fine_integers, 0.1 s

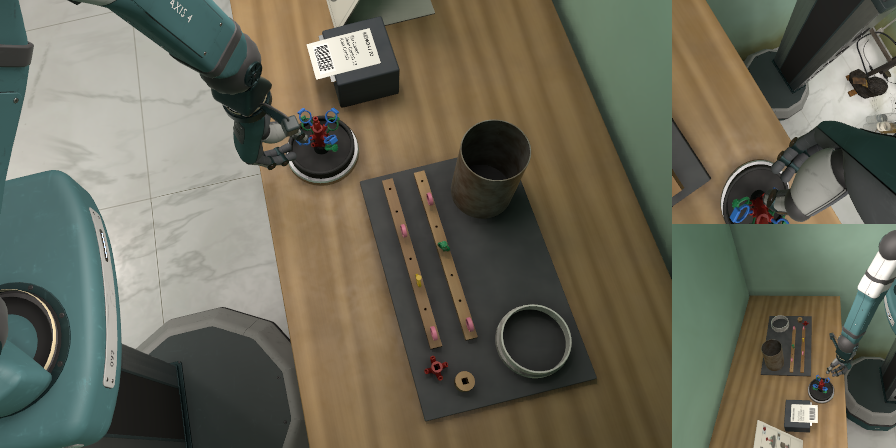R 388 281 121, 61 17 -77, -75 -17 -63, 19, tips 15 30 124, 24 64 125, 6 64 125. Base. Camera 418 -187 945, 1 36 -93, 97 -22 -8
38794,28076,12061,-19926,15665,-5330,1903,1517,2964,12425,2364,6359,12518,644,6377,12516,0,0,0

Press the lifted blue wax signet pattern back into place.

38665,28709,11628,-21251,14116,-4761,1900,1502,3019,12447,2379,6328,12521,640,6334,12555,-5,1,6
